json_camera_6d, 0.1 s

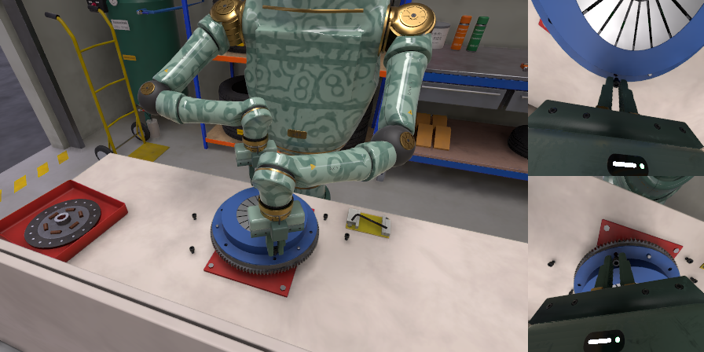R -21 13 871, 1 80 60, 98 -12 14, 12. L 26 165 667, 2 80 60, 98 -12 13, 12. Base. Camera 642, -1 -80 -60
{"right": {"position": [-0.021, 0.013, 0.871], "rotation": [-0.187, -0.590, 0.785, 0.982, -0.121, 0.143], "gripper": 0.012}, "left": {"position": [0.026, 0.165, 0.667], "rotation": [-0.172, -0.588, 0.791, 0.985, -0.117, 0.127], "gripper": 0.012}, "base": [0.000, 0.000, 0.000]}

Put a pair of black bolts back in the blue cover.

{"right": {"position": [-0.022, 0.024, 0.876], "rotation": [-0.187, -0.590, 0.786, 0.982, -0.121, 0.143], "gripper": 0.000}, "left": {"position": [0.024, 0.174, 0.676], "rotation": [-0.171, -0.586, 0.792, 0.985, -0.116, 0.127], "gripper": 0.000}, "base": [0.000, 0.000, 0.000]}
